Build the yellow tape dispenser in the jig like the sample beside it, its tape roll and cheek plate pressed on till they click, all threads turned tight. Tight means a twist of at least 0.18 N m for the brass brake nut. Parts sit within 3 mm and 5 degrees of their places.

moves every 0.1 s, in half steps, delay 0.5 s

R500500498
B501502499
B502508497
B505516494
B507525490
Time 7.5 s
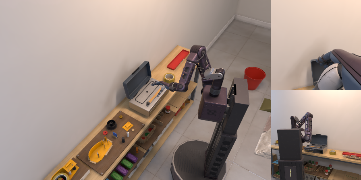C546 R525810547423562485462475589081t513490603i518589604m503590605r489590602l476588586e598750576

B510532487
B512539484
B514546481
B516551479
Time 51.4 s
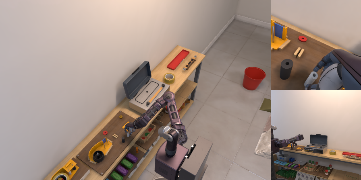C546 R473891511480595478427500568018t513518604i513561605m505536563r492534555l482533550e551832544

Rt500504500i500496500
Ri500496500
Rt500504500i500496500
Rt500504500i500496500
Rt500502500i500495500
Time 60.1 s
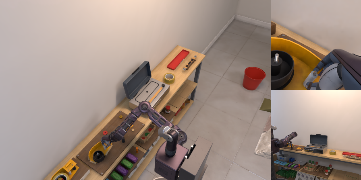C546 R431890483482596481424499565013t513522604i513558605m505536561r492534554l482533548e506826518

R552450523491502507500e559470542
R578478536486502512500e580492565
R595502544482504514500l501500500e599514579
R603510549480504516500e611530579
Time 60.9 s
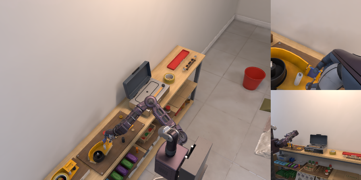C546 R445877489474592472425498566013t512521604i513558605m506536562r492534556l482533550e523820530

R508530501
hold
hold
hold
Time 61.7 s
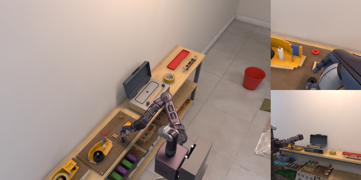C546 R464884498464585461427500568013t512521604i513558605m506536562r492534556l482533550e546832544

R500524498
R498518498
R500512498
R500506498
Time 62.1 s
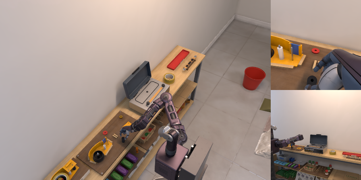C546 R464887499464585462427500568022t512515604i513563605m506536562r492534556l482533550e546833544

R500502498
hold
hold
Rt500505500i500495500
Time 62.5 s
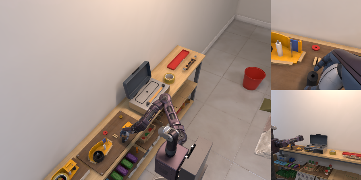C546 R464891499464585462427500568023t512514604i513564605m506536562r492534556l482533550e545837544

hold
Rt500505500i500495500
Rt500504500i500495500
Rt500503500i500495500
Rt500503500i500495500
Rt500503500i500495500
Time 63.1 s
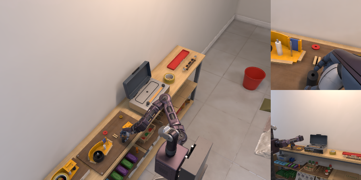C546 R464891499464585462427500569018t512517604i513560605m506536562r492534556l482533550e545837544

Rt500504500i500495500
Ri501495499
Rt501511497i502488496m500500498r500500498l500500499
Rt502518494i504481492m500500497l500500498
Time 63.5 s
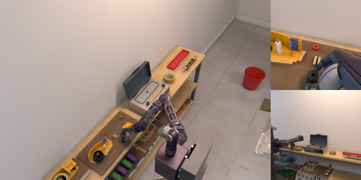C546 R464891499464585462427500569012t513521604i513556605m506536562r492534556l482533550e545837544

Rt502520493i503481492r500500497
R500498498t503521493i503480492m500500497l500500498
R500494498m500500497r500500498l500500498
R500476498r500500498e504478497
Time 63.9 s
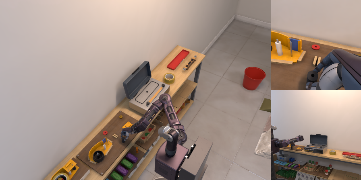C546 R464891499464585462427500569010t512522605i513553606m506536562r492534555l482533550e545837544

R498452498i497480491m500500497r500500498l501500498e511462495
R490426497e509448489
R481410493500502500500t507520493m500500497r500500498l500501498e502444484
R458418484500510500500t510520493i496480490r500500498l500500498e469442474
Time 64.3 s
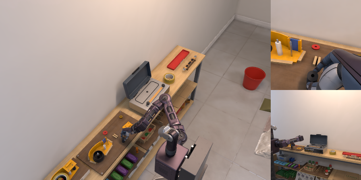C546 R464891499464585462427500568007t512524604i520551605m506536558r492534552l482533547e545837544

R423448474502524500500e417452457
R397476469502534500500t511520493m500501499r499501498l500501499e382466443
R387490465500536500500t506521493i503481493l500501499e376482432
R407500472500530502500e401494439
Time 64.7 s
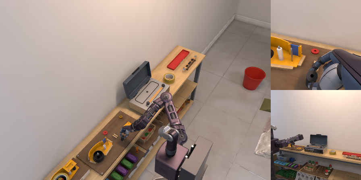C546 R463880499464585462427500569006t509525603i521550605m506536555r492534550l483533545e546827542

R442512480502518502500t498521493m500501499r500501499l500501499
R473514492502508502500t497519493i503480492
hold
hold
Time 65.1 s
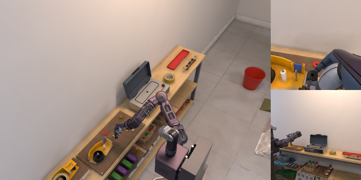C546 R444870493458585470443500582008t519523604i513551605m506537553r491535548l482534543e525819531

hold
hold
R501502496504502501500t498518493i504479491r500501500
R502502496506502499500
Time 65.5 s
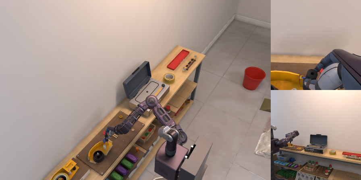C546 R436872491455585474450500586008t518525604i513553606m506538552r492535547l482535542e517820526

R502502496512500500500
R502504496514500500500e492482483
R502504496516500500500
R502504496516500500500e491476477
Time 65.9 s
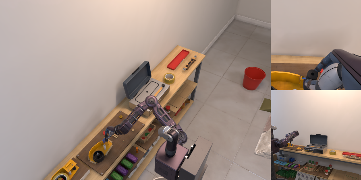C546 R436873491454585475450499587008t517525604i513553606m506538552r492536547l482535542e517821525

R502506498510500499500t503520493
R500504498504500499500
R500506498
R500506498
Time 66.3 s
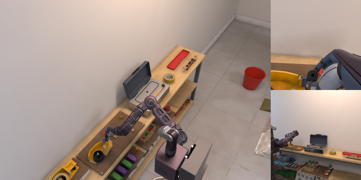C546 R436873491454587481450492586009t513524604i515552605m506538552r492536547l482535542e515818523

R502508496
R500500498
hold
hold
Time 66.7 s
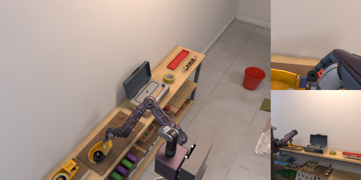C546 R436875491455588487450487586009t513524604i515552605m506538552r492536547l482535542e514816520

hold
hold
hold
R500492498
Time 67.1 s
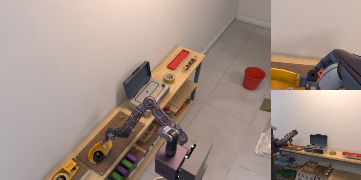C546 R436875491455588487450487586009t514524604i515552605m506538552r492536547l482535542e514816521

R500486498
R501486496
hold
hold
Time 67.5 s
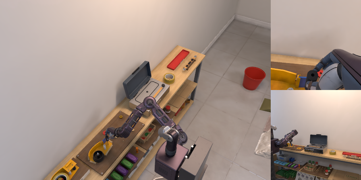C546 R436875491455588487450488586009t514524604i515552605m506538552r492536547l482535542e514816521

hold
R500500498
R500502500496500499500t504520493i502480492
R498504502490500497500
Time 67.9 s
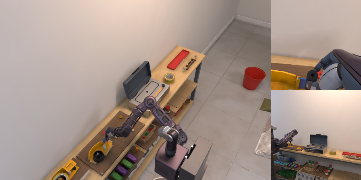C546 R436873491455588487450488586009t514524604i515552605m506538552r492536547l482535542e514815521

R498504502486500496500
R498504502486500496500
R498506500488500498500
R498506500
R500506498498500500500t504520493i499479491
R500506498
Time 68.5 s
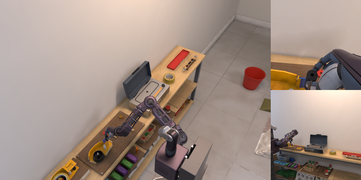C546 R436874491457588481450495586009t514524604i517552606m506538552r492536547l482535542e515817522

R500506498
R500510498
R500514498
R500498498t504520493i498478490
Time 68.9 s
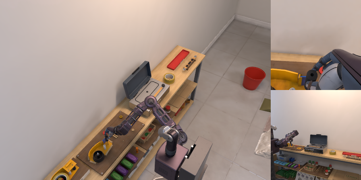C546 R436875492457587477450498587009t514524604i518552606m506538552r492536547l482535542e516818524

hold
hold
Ri503481492
hold
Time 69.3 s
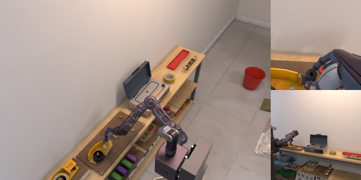C546 R436875492457587477450498587008t516524604i519552606m506538552r492536547l482535542e515819524

Rt500520493
R501496496
R501486496
R501482496t499520493
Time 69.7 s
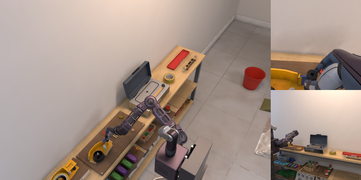C546 R436875492457587477450498587009t518524604i513552605m506538552r492536547l482535542e516819524

hold
hold
hold
Rt499520494i504480492
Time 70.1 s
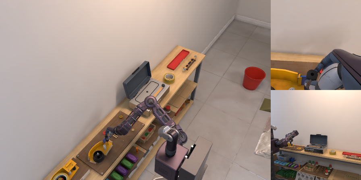C546 R436874492457587477450498587009t518524604i513552605m506538552r492536547l482535542e516818524

R500500498504500501500
R502504498510500503500
R502506496513500506500t503520493i495479490
R502506496511500505500t508519493i493479489
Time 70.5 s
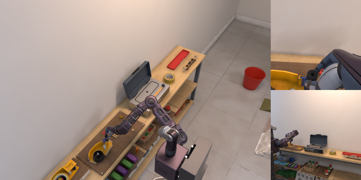C546 R436873492457588477450498587009t517524604i513552605m506538552r492536547l482535542e516818524

R501506496t511518493
R500506498502500500500i499479490
R500506498i501481492
R502506498t503521493i502483493
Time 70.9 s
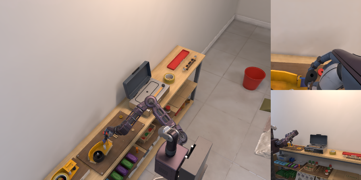C546 R436874492455588483450492586006t509526604i520551606m506538552r492536547l482535542e515818523

R502508498t499522493i502482493
R500510498i499480492
R500500498t498521493i503482493
Rt497519493i503480491
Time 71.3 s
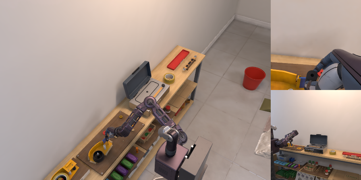C546 R436875492455588484450490586009t519523604i517551605m506538552r492536547l482535542e514818522

Ri499478490
Ri503479491
hold
hold
